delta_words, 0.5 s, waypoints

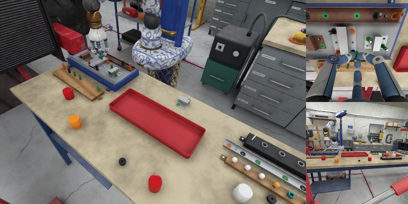R -259 513 859, 0 100 0, 39 0 -92, 6, tips 0 -13 146, 7 5 145, -9 7 146. Base. Camera 611, 3 71 70, 100 -5 0

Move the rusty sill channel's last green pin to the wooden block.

R left 68 down 18 near 89 tipaway 0 close 6t500516491i487491491m516486488 B500500500
